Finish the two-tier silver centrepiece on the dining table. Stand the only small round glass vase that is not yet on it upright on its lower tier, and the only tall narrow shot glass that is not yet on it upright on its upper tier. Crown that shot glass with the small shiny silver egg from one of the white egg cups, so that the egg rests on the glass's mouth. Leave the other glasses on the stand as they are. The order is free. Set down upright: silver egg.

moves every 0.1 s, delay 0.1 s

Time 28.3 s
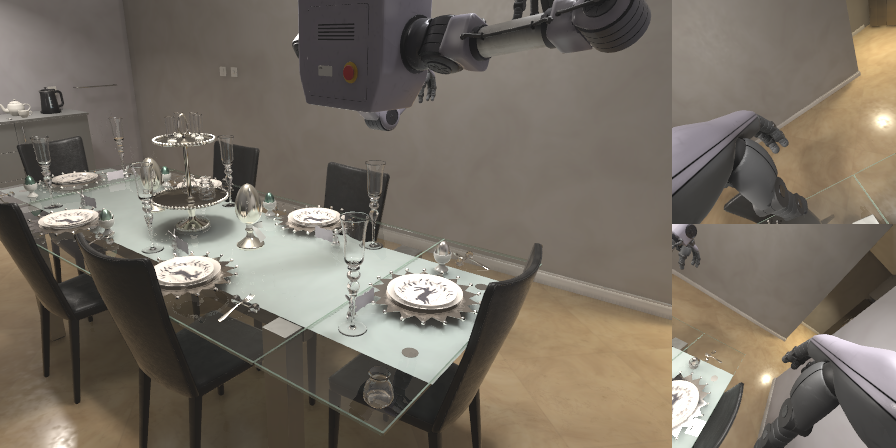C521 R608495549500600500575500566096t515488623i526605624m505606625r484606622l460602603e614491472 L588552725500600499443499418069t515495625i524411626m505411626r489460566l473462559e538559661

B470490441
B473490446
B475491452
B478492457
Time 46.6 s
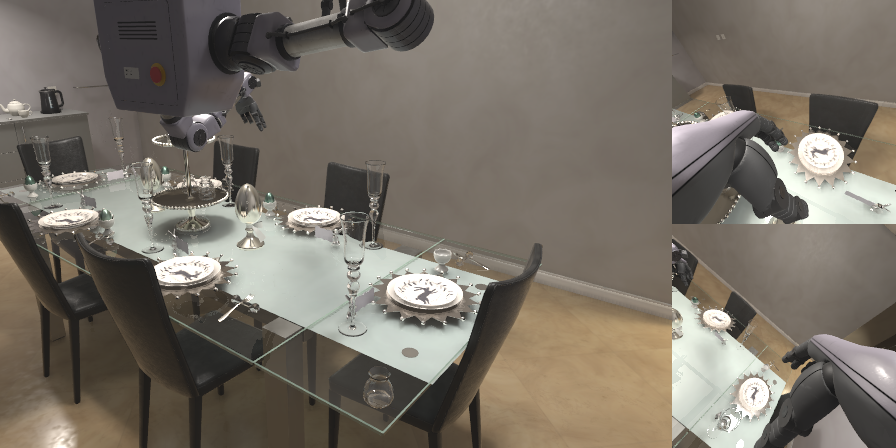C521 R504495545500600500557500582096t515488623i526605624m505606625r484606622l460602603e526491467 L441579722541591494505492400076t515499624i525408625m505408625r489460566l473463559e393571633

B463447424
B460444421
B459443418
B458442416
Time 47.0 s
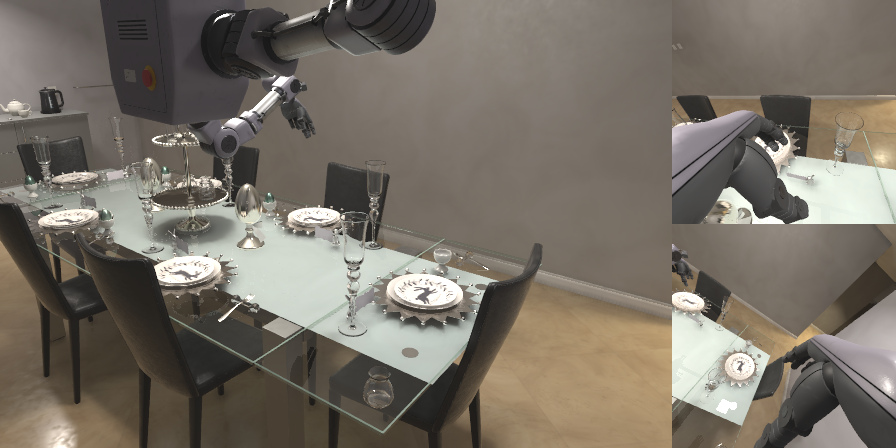C521 R510495504500600500572500569096t515488623i526605624m505606625r484606622l460602603e519491429 L482579689539591486485491401076t515499624i525408625m505408625r489460566l473463559e415571615

B457441413
B457440414
B458441416
B459443419
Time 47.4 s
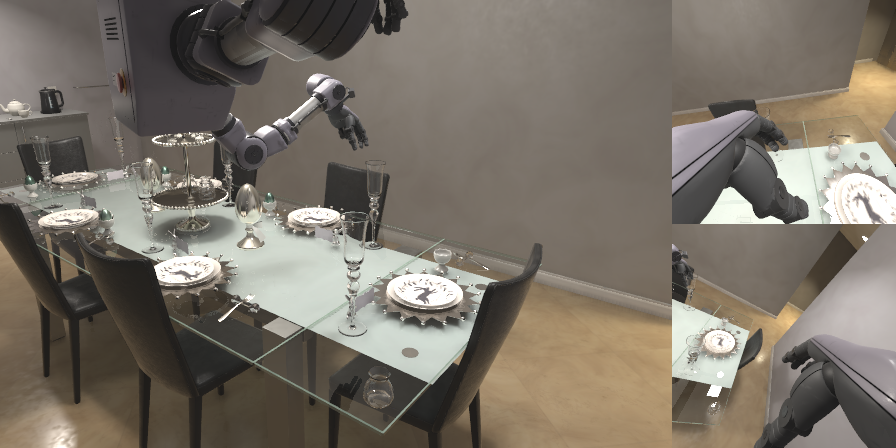C521 R506495452500600500587500550096t515488623i526605624m505606625r484606622l460602603e496491378 L523579639534591477462491408076t515499624i525408625m505408625r489460566l473463559e440571583

B461446422
B463449427
B468454434
B472459442
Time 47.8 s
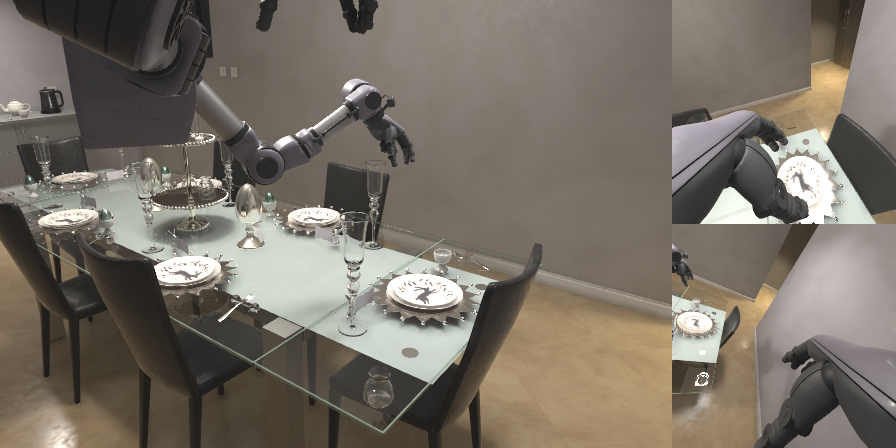C521 R491495408500600500595500530096t515488623i526605624m505606625r484606622l460602603e465491336 L549580586528591471443491418076t515499624i525408625m505408625r489460566l473463559e456571549

B476464449
B479469457
B484476466
B489483477
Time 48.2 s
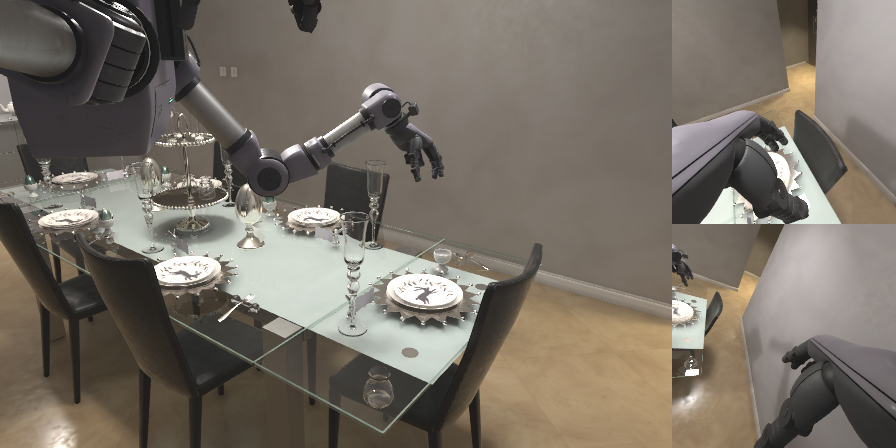C521 R475495379500600500599500515096t515488623i526605624m505606625r484606622l460602603e434491310 L559580547524591467431491428076t515499624i525408625m505408625r489460566l473463559e462571521

B494491487
hold
hold
hold
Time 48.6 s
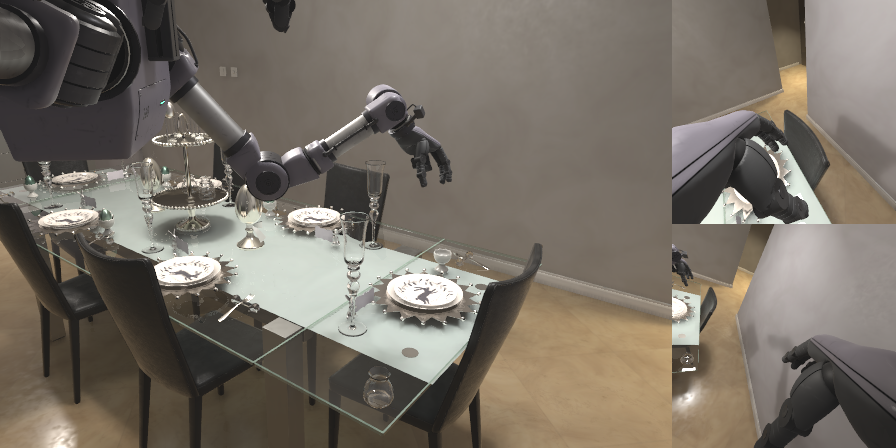C521 R473495376500600500599500513096t515488623i526605624m505606625r484606622l460602603e430491307 L560579542523591466430492430076t515499624i525408625m505408625r489460566l473463559e463571517

hold
hold
L494509488499501499500
L488519475498502498500
L480530465497504497500
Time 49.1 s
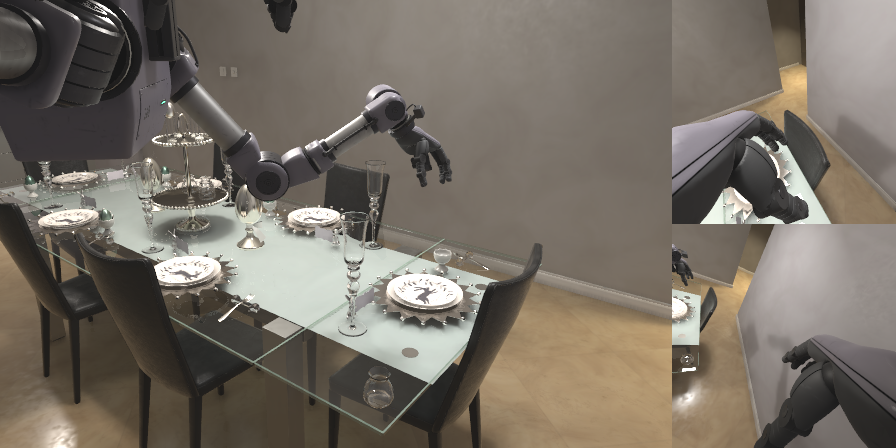C521 R473495376500600500599500513096t515488623i526605624m505606625r484606622l460602603e430491307 L559582539524591465429492430076t515499624i525408625m505408625r489460566l473463559e459575514

L478533464496505496500
L474538466495506496500
L472541468495506495500
L470544471495506495500
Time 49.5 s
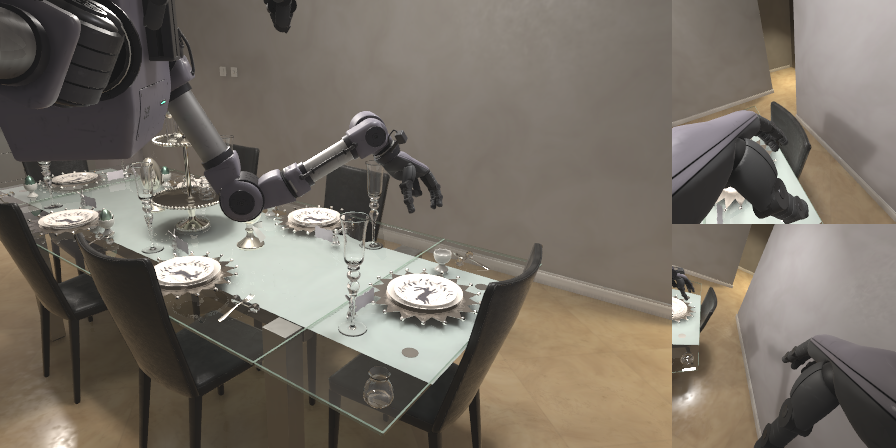C521 R473495376500600500599500513096t515488623i526605624m505606625r484606622l460602603e430491307 L549596524526587458424492436076t515499624i525408625m505408625r489460566l473463559e443584504

L471543475494506495500
L469546479494507495500
L469547482494507494500
L470548485494507494500
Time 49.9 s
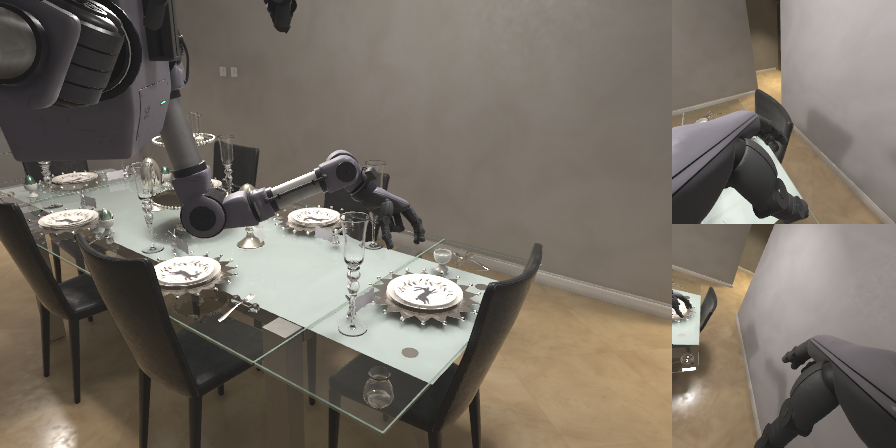C521 R473495376500600500599500513096t515488623i526605624m505606625r484606622l460602603e430491307 L537614514528582450418493444076t515499624i525408625m505408625r489460566l473463559e424589501

L470550486494507494500
L472551489494507494500
L474552490494507495500
L477553492494506495500
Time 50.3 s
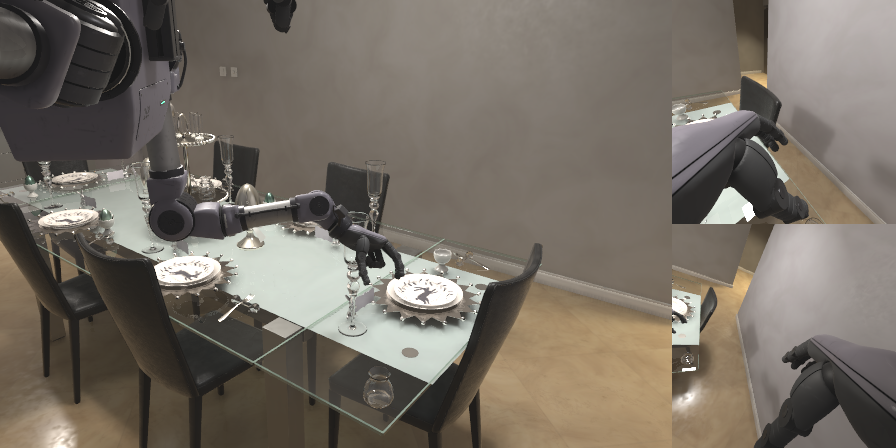C521 R473495376500600500599500513096t515488623i526605624m505606625r484606622l460602603e430491307 L525634508529575440412496453076t515499624i525408625m505408625r489460566l473463559e411590504

L481551493495505496500
L486549493496505496500
L492546493497504497500
L499541492498503497500
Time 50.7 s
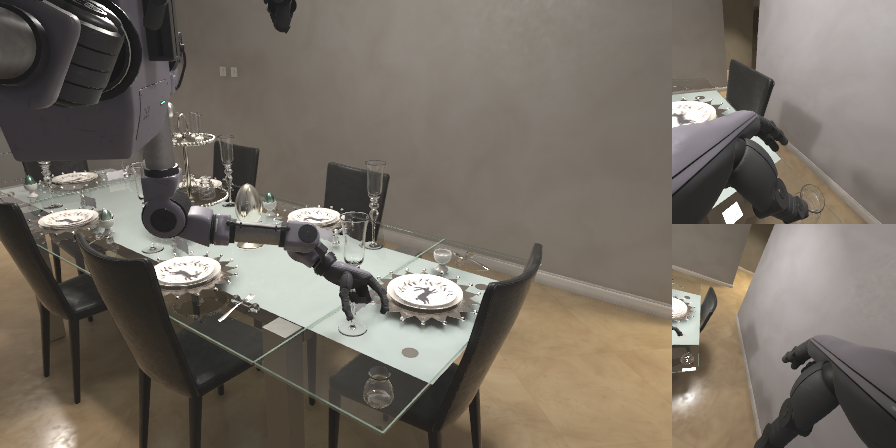C521 R473495376500600500599500513096t515488623i526605624m505606625r484606622l460602603e430491307 L518655505528569433408499460076t515499624i525408625m505408625r489460566l473463559e411589509

L504535490498502498500
L507528486
L508522483500501500500
L506512486
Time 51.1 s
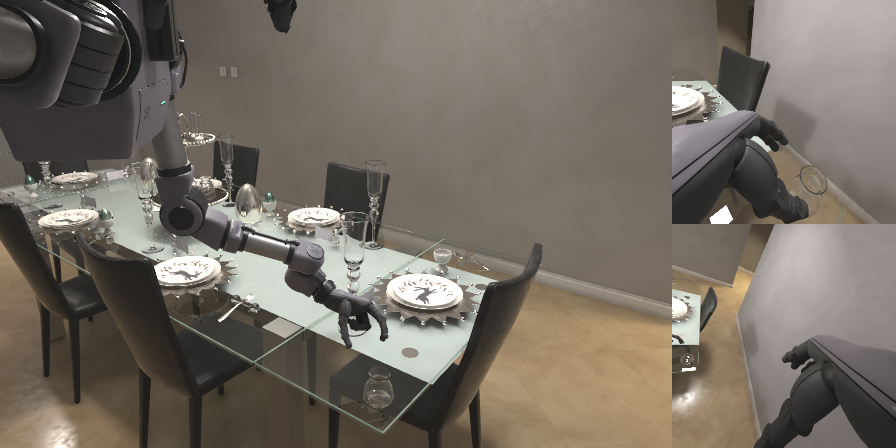C521 R473495376500600500599500513096t515488623i526605624m505606625r484606622l460602603e430491307 L520668500528567431407500462076t515499624i525408625m505408625r489460566l473463559e421589509

hold
hold
hold
L500500500
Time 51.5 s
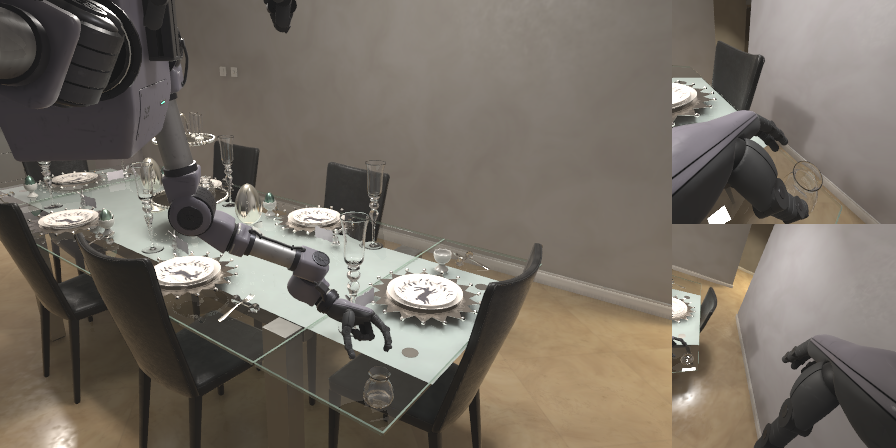C521 R473495376500600500599500513096t515488623i526605624m505606625r484606622l460602603e430491307 L521670498528567431407500463076t515499624i525408625m505408625r489460566l473463559e422589508

hold
L502506495t500496500i500504500m500504500
L507515486t500497500i500501500m500501500
L511521479t500492500i500503500m500503500r500500498l500500499
L511520479t500498500i500502500m500502500r500501500l500500501
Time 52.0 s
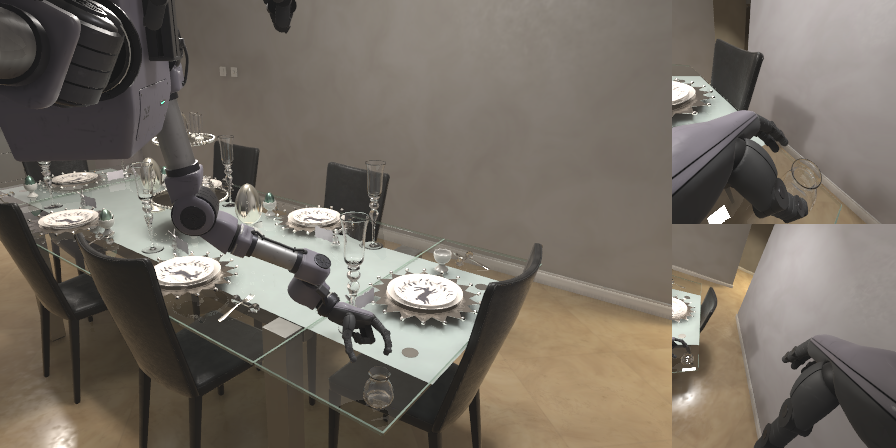C521 R473495376500600500599500513096t515488623i526605624m505606625r484606622l460602603e430491307 L522674494528567431407500463071t515496624i524410625m505410625r489460566l473463559e430588507

L507517484t500495500i500505500m500505500r500500501l500500501
L504513488t500495500i500505500m500505500r500500501l500500501
L503508493i500505500m500505500
L502503498500500500500t500495500i500505500m500505500
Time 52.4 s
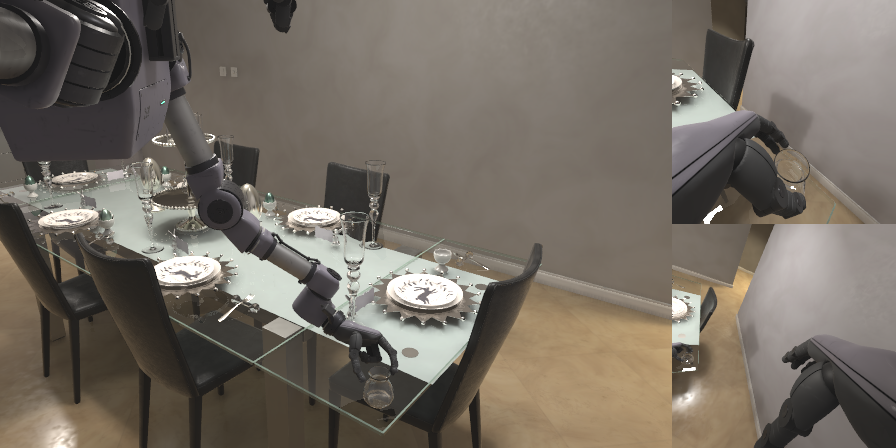C521 R473495376500600500599500513096t515488623i526605624m505606625r484606622l460602603e430491307 L525680487528567431407500462060t515490624i524415625m505415625r489460566l473463560e442584508

Lt500496500i500505500m500505500
Lt500496500i500505500m500505500
Lt500496500i500505500m500505500
Lt500496500i500505500m500505500
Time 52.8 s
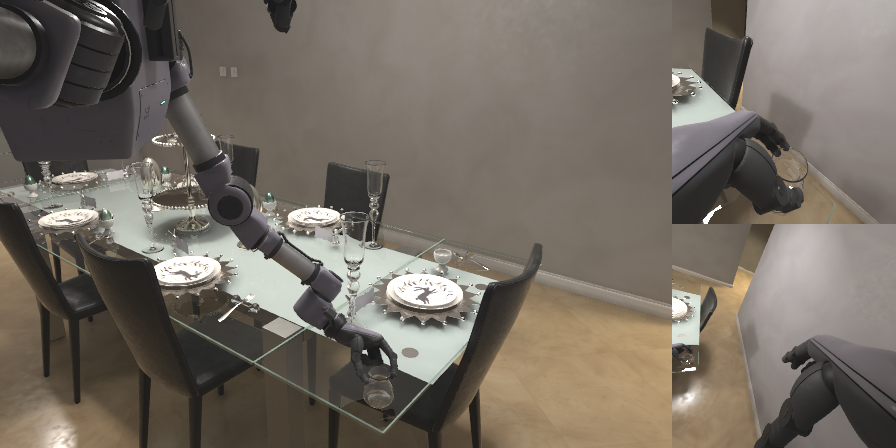C521 R473495376500600500599500513096t515488623i526605624m505606625r484606622l460602603e430491307 L525681487528567431407500462049t515485624i523421625m505420625r489460566l473463560e444583509

Lt500496500i500505500m500505500
Lt500496500i500505500m500505500
Lt500496500i500505500m500505500
Lt499500500i500505500m500502500
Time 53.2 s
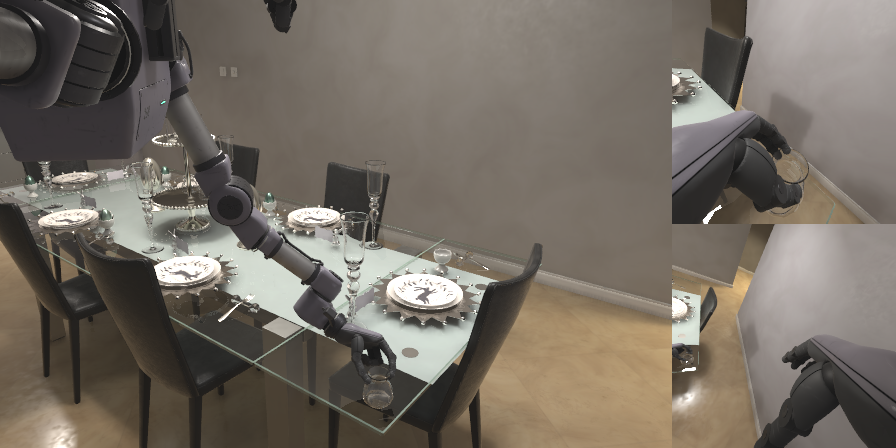C521 R473495376500600500599500513096t515488623i526605624m505606625r484606622l460602603e430491307 L526681487528567431407500462040t515481624i523427625m505426625r489460566l473463560e444583509

Lt500499500i500501500
Lt500494499i500501499m500502499r500500499l500500499
Lt501489498i500503499m500504499r500500497l500500497
L499500500t501487498i500505499m500505499
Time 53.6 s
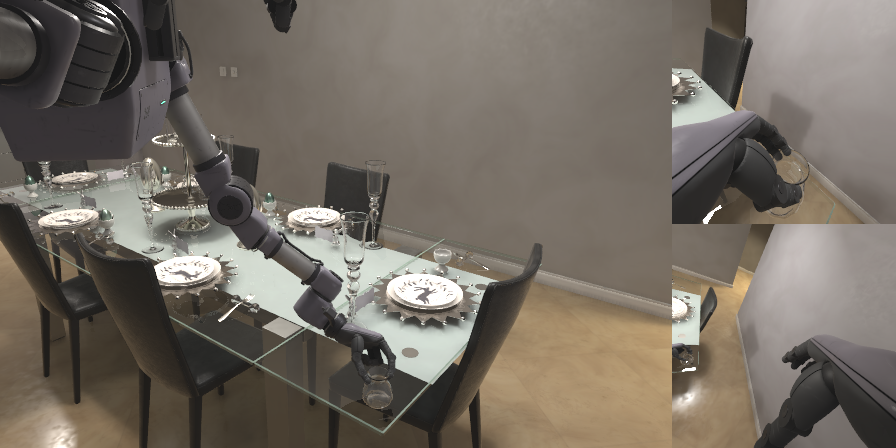C521 R473495376500600500599500513096t515488623i526605624m505606625r484606622l460602603e430491307 L526681487528567431407500462038t515481624i523428625m505427625r489460565l473463559e444583509

Lr500500497
Li500506499m500507498r500500497l500500498
Ll500500498
Lr500500497l500500498
Lr500500497l500500498
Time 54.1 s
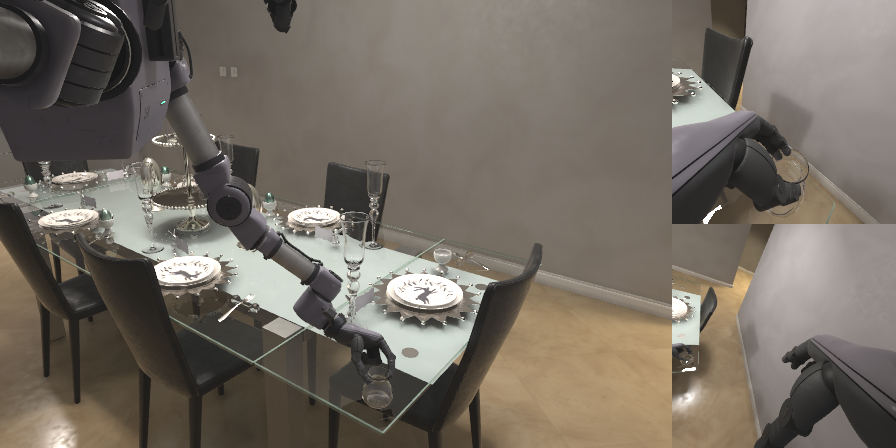C521 R473495376500600500599500513096t515488623i526605624m505606625r484606622l460602603e430491307 L525681487528567431407500462037t515480624i523428625m505427625r489460561l473463555e443583509

L499494500
L500485500r500499497l500499498
L500474499
L501465500500500500500
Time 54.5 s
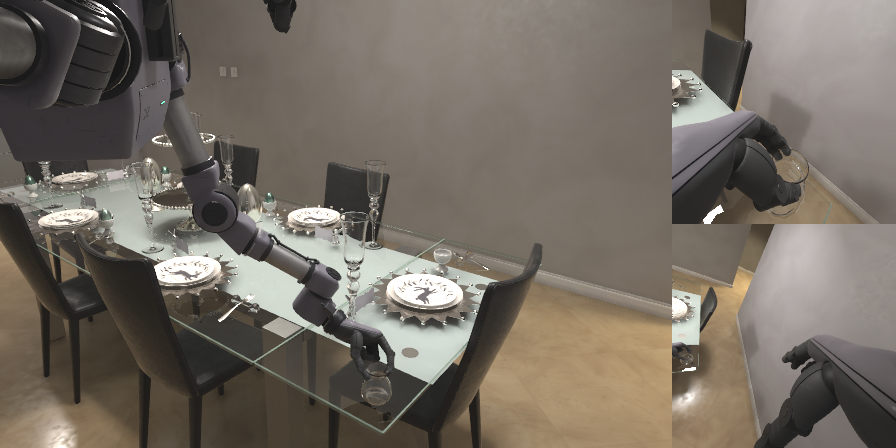C521 R473495376500600500599500513096t515488623i526605624m505606625r484606622l460602603e430491307 L525677487528567431407500463037t515480624i523428625m505427625r488459558l473462554e436586506

L492459501r500499499l500499498
L481458501
L465467503
L453478504r500499499l500499499
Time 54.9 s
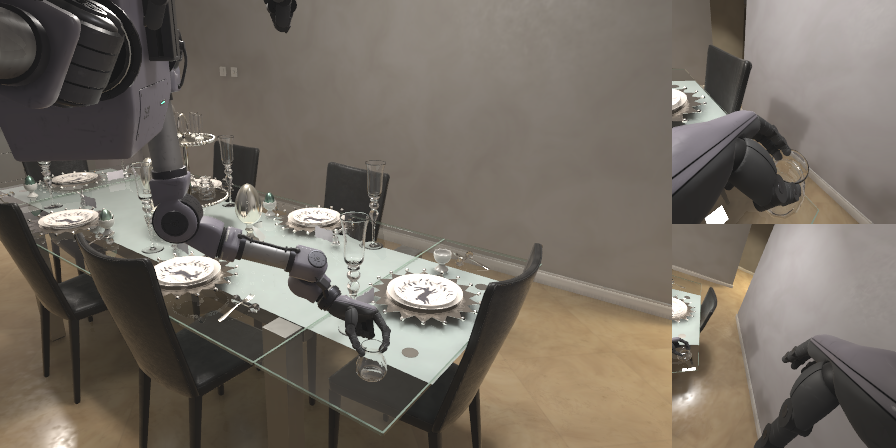C521 R473495376500600500599500513096t515488623i526605624m505606625r484606622l460602603e430491307 L518660488527567431407500463037t515480624i523428625m505427625r488458556l472461551e412589497

L445485504
L445487503
L446485503
L446482504
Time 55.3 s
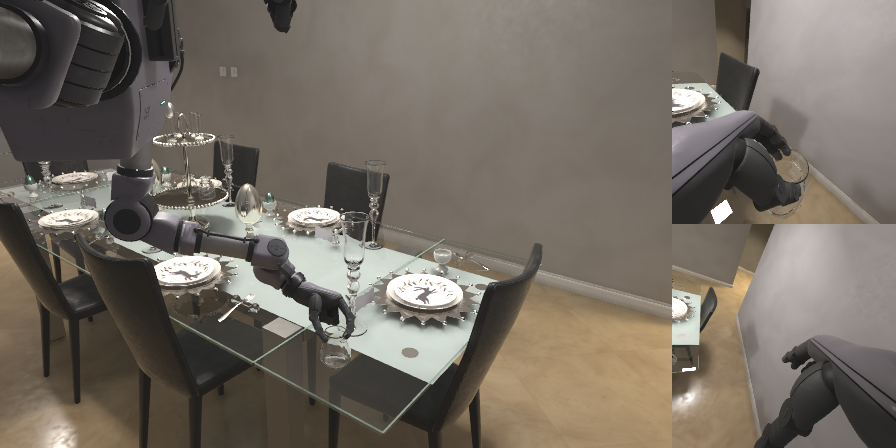C521 R473495376500600500599500513096t515488623i526605624m505606625r484606622l460602603e430491307 L495653490528567431407500462037t515480624i523428625m505427625r488457555l472460551e388586497

L449476504499500500500
L453471503
L458465503
L462462503500500500500
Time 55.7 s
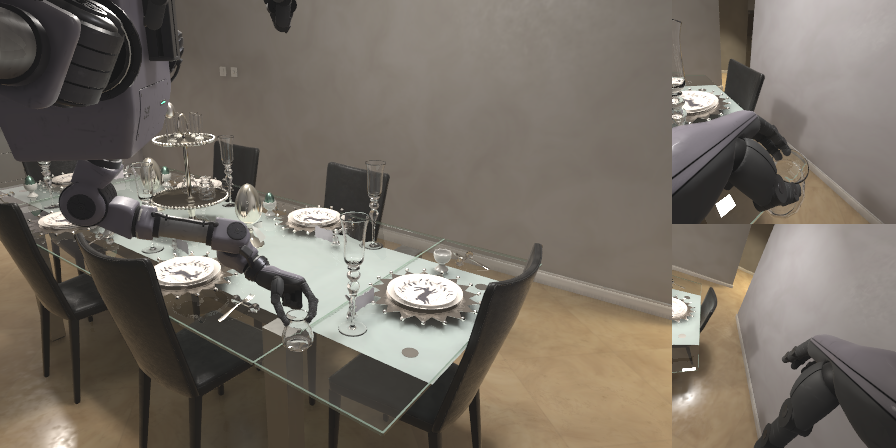C521 R473495376500600500599500513096t515488623i526605624m505606625r484606622l460602603e430491307 L475642492528567431407500462037t515480624i523428625m505427625r488457555l472460551e367577498

L471464502
L478470501
L489482501
hold
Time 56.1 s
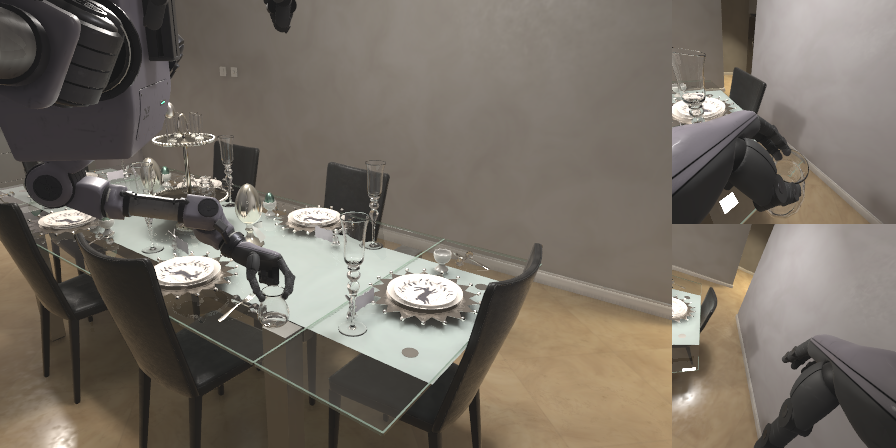C521 R473495376500600500599500513096t515488623i526605624m505606625r484606622l460602603e430491307 L466630492528567432408500462037t515480624i523428625m505427625r488457555l472460551e357570499

hold
hold
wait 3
L501500500
hold
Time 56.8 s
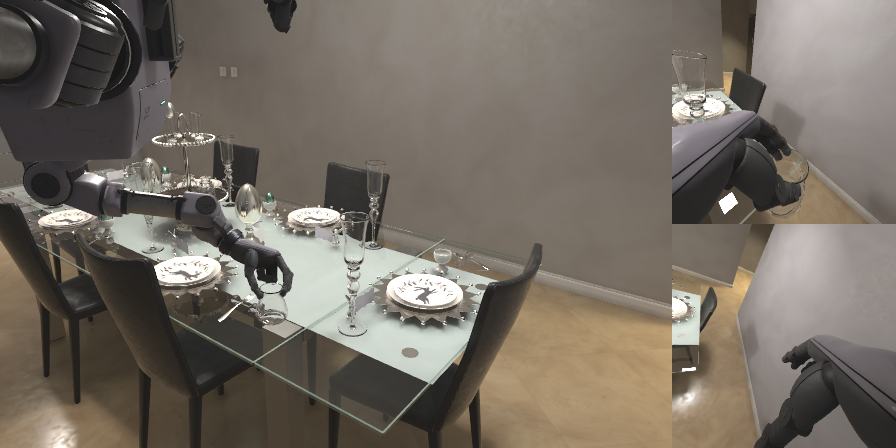C521 R473495376500600500599500513096t515488623i526605624m505606625r484606622l460602603e430491307 L466629492528567431407500462037t515480624i523428625m505427625r488457555l472460551e356569499

hold
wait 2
B500503502
B500508506
B500515511
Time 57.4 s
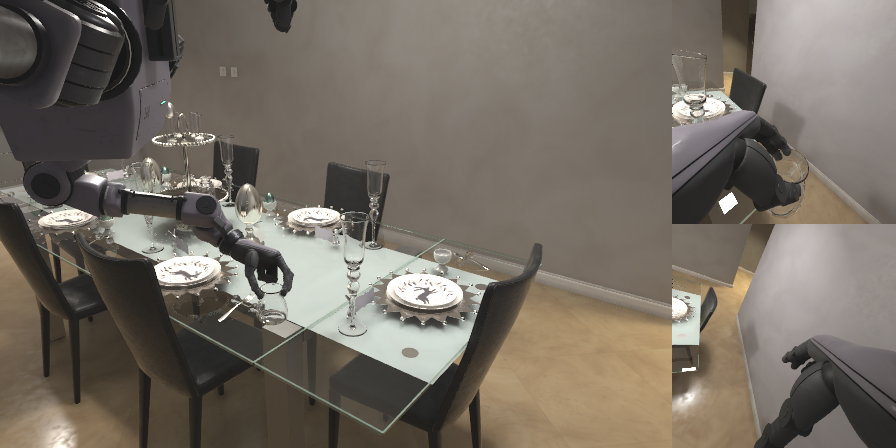C521 R473495377500600500599500514096t515488623i526605624m505606625r484606622l460602603e431491308 L466630494528567431408500462037t515480624i523428625m505427625r488457555l472460551e355569500

B500521515
B500526519
B500532524
B500538528
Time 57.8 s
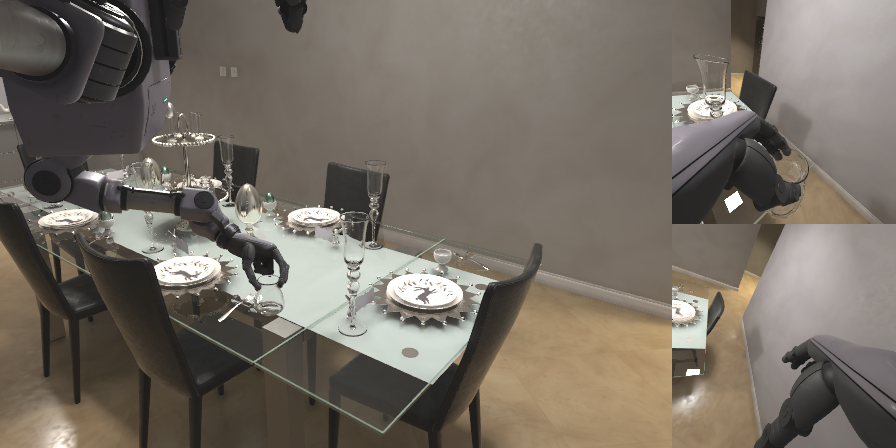C521 R475495391500600500598500519096t515488623i526605624m505606625r484606622l460602603e436491320 L462630507532567433410500457037t515480624i523428625m505427625r488457555l472460551e351569507

B499543532
B499549536
B499553540
B499557542
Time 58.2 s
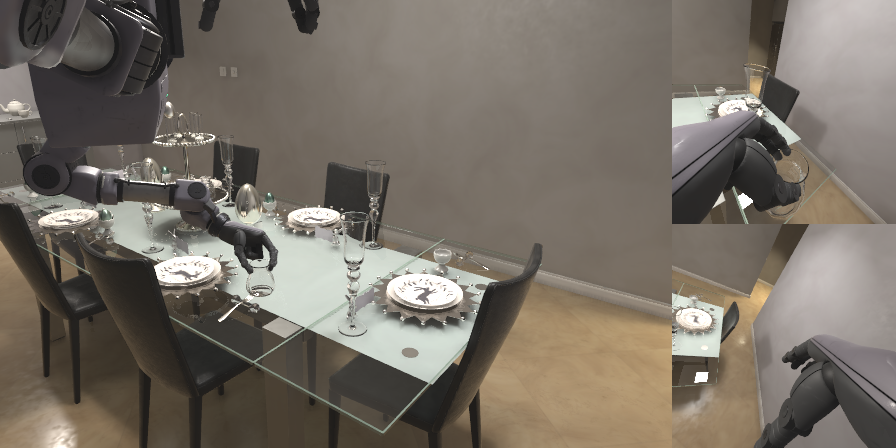C521 R477495413500600500596500527096t515488623i526605624m505606625r484606622l460602603e443491336 L454630527537567436414500449037t515480624i523428625m505427625r488457555l472460551e345569517

B498561545
B498566549
B498567550
B498569552
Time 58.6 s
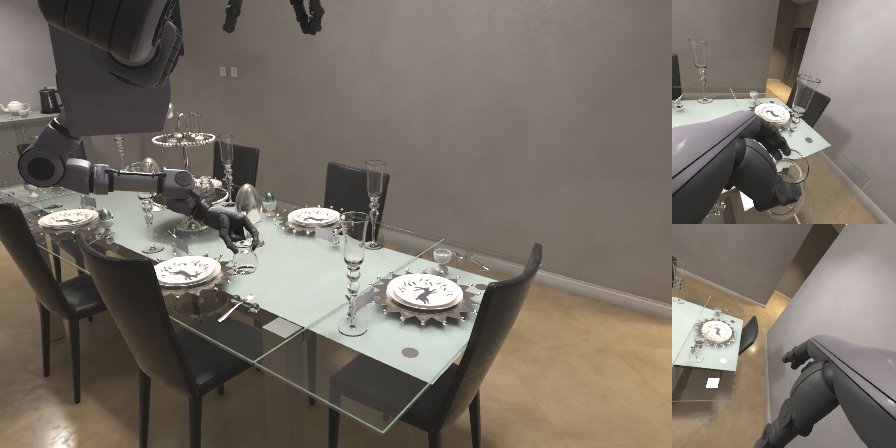C521 R476495452500600500591500541096t515488623i526605624m505606625r484606622l460602603e454491374 L436629562547567442422500437037t515480624i523428625m505427625r488457555l472460551e328569536

B497573554
B497577557
B497577557
B497576557
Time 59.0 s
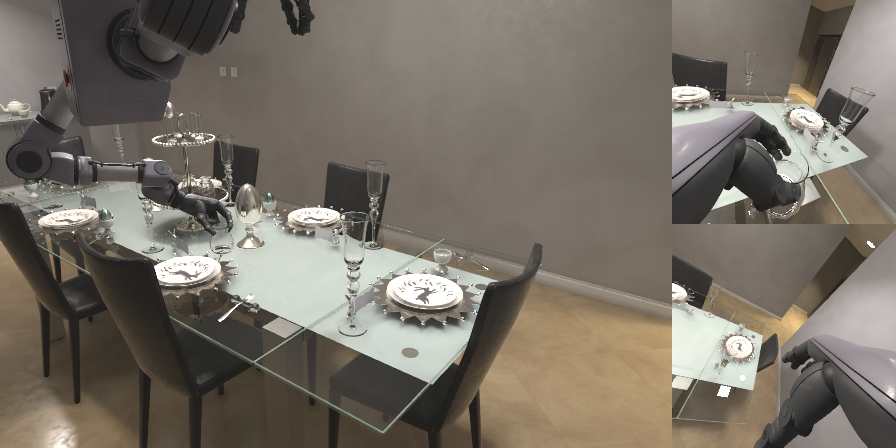C521 R468495493500600500583500555096t515488623i526605624m505606625r484606622l460602603e459491412 L411629595555567450433500425037t515480624i523428625m505427625r488457555l472460551e309569553

B497578558
B497578557
B497579559
B497577558
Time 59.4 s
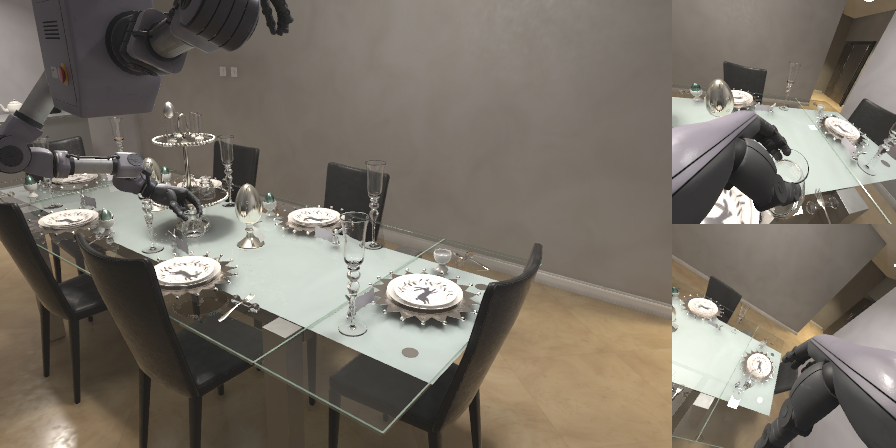C521 R453496534500600500573500568096t515488623i526605624m505606625r484606622l460602603e458491453 L380629625563567460447500415037t515480624i523428625m505427625r488457555l472460551e286569566

B497574556
B497574555
B497571552
B498568550
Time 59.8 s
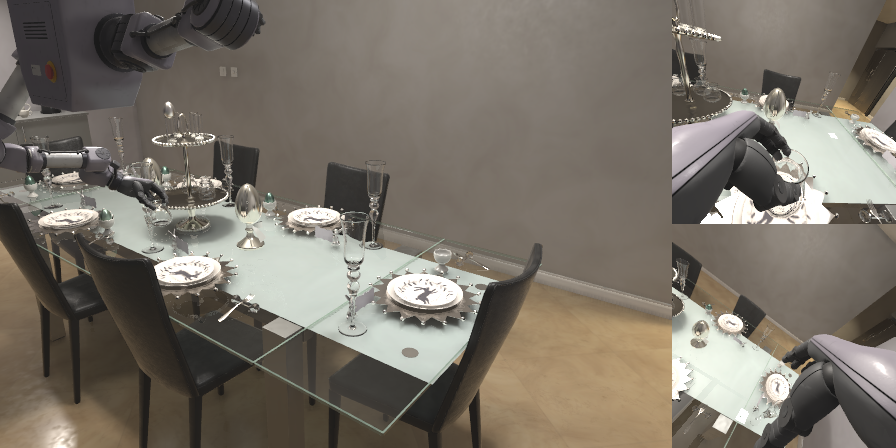C521 R433496569500600500561500579096t515488623i526605624m505606625r484606622l460602603e450491490 L346629648568567471461500408037t515480624i523428625m505427625r488457555l472460551e263569575

B498567549
B498563547
B498558543
B499553540
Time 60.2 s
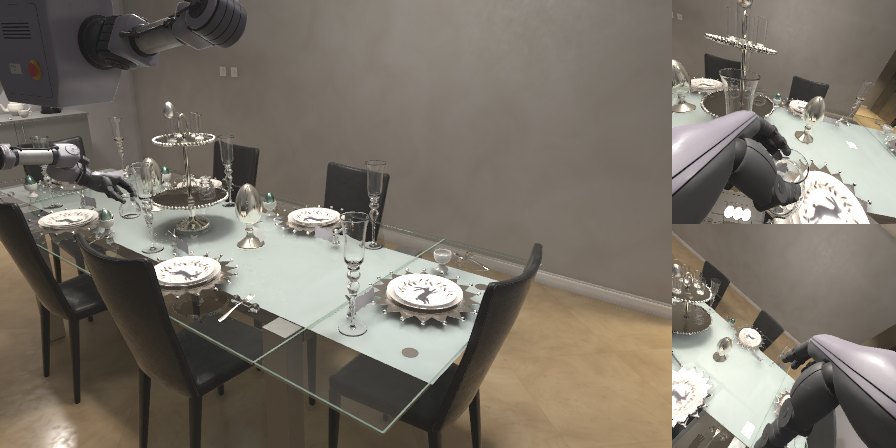C521 R414495594500600500551500586096t515488623i526605624m505606625r484606622l460602603e442491514 L318629662571567479472500404037t515480624i523428625m505427625r488457555l472460551e247569579

B500548536
B500544533
B499540530
B499535526
